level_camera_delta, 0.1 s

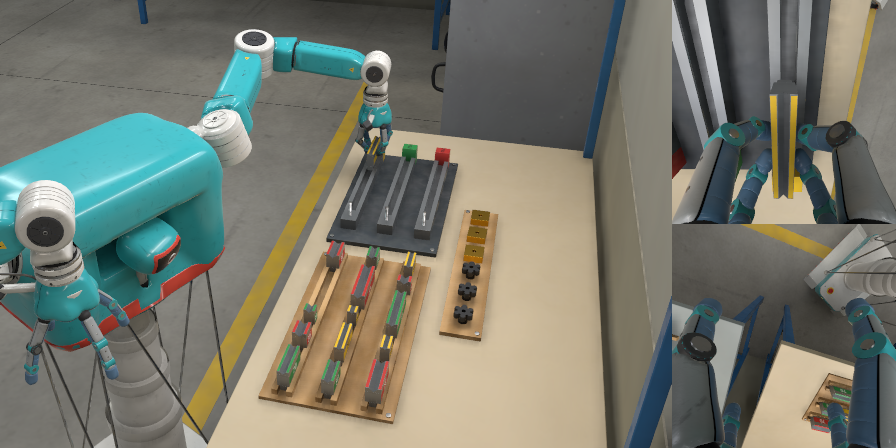R -353 726 770, 0 100 0, 64 1 77, 126, tips 0 -73 123, 72 0 123, 0 72 123, -72 0 123. L 93 930 1702, 0 100 0, -86 0 -52, 22, tips 0 17 122, 18 0 123, 0 -18 123, -18 0 123. Base. Camera 1871, 0 56 83, 100 0 0

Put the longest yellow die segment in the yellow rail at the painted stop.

R500500500 L498499500500500500485t500477485i463498470m500537470r536498471 B500500500
